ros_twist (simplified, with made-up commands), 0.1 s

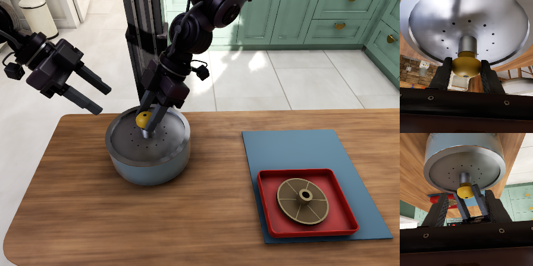R 468 -25 182, 5 64 -77, -100 8 0, 55. L 478 65 129, 27 -50 -82, 88 47 1, 42. Base. Camera 886 164 530, -67 4 -74, 4 100 2

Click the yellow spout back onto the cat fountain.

right_twist: {linear: {x: 0.000, y: 0.000, z: 0.000}, angular: {x: 0.00, y: 0.00, z: 0.00}}
right_gripper: {position: 0.055}
left_twist: {linear: {x: 0.003, y: 0.001, z: 0.059}, angular: {x: 0.00, y: 0.00, z: 0.00}}
left_gripper: {position: 0.032}
cmd_vel: {linear: {x: 0.000, y: -0.001}, angular: {z: -0.01}}
